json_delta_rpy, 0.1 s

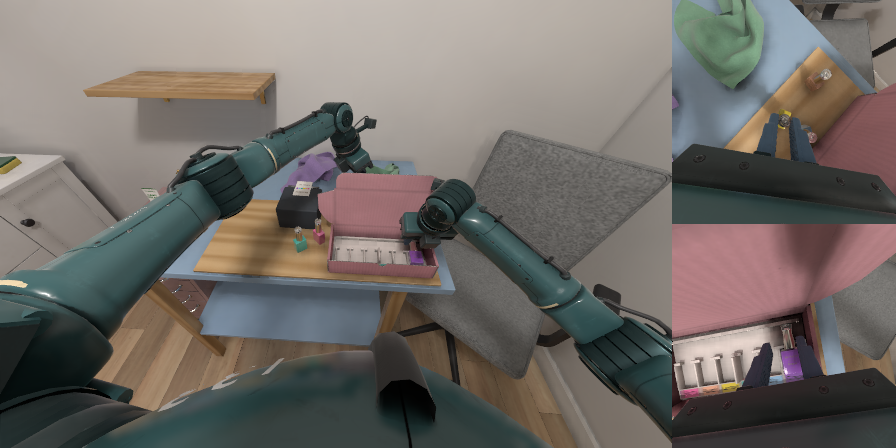R 534 -102 69, 39 5 -92, 16 -99 2, 34. L 678 54 130, 24 -34 -91, -78 -62 2, 17. Base. Camera 109 16 512, 70 15 -70, 20 -98 0

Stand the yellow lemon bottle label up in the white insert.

{"right": {"position": {"x": -8.3, "y": 9.6, "z": 11.7}, "rotation": {"roll": 1.2, "pitch": -2.9, "yaw": 2.1}, "grip": 0.42}, "left": {"position": {"x": -7.6, "y": 16.7, "z": 12.5}, "rotation": {"roll": -1.3, "pitch": 1.8, "yaw": 0.5}, "grip": 0.09}}
